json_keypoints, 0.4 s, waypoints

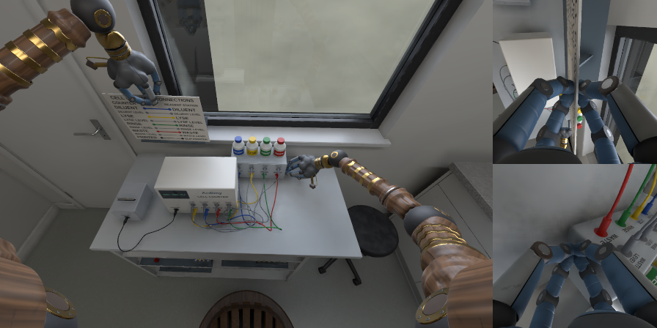R 790 -234 879, 28 66 -69, 53 50 69, 3, tips 0 -13 180, 10 -2 179, -1 10 179, -13 -1 180. L 741 340 1361, 27 -1 -96, 70 69 19, 2, tips 0 12 177, 10 -1 178, 1 -10 178, -10 1 178. Base. Head 0 50. Camera 115 -1 1756, 64 0 -77, 0 -100 0
{"right": {"points": [756.3, -313.7, 962.7, 784.2, -239.9, 871.5, 796.3, -228.5, 887.3], "thumb": [0.0, -12.7, 179.9], "index": [10.5, -2.2, 179.2], "middle": [-1.0, 9.8, 178.8], "ring": [-12.8, -1.0, 180.3]}, "left": {"points": [708.0, 341.4, 1476.3, 748.6, 348.1, 1363.0, 732.9, 332.6, 1358.8], "thumb": [0.0, 11.6, 177.4], "index": [10.3, -0.5, 177.7], "middle": [0.7, -10.5, 177.9], "ring": [-10.4, 0.7, 178.0]}, "base": [0.0, 0.0, 0.000], "head": [0.001, 0.874]}

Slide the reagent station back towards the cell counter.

{"right": {"points": [761.6, -295.5, 961.5, 790.1, -220.7, 871.6, 800.7, -210.8, 885.3], "thumb": [0.0, -10.0, 178.6], "index": [5.0, 8.3, 175.8], "middle": [3.4, 7.4, 178.0], "ring": [-9.3, 0.3, 179.2]}, "left": {"points": [707.6, 341.2, 1477.3, 748.1, 346.9, 1364.0, 734.2, 333.1, 1360.1], "thumb": [4.0, -11.5, 161.4], "index": [-30.7, 11.4, 140.7], "middle": [-6.3, 32.5, 137.9], "ring": [23.6, -18.3, 150.0]}, "base": [0.0, -0.1, 0.000]}
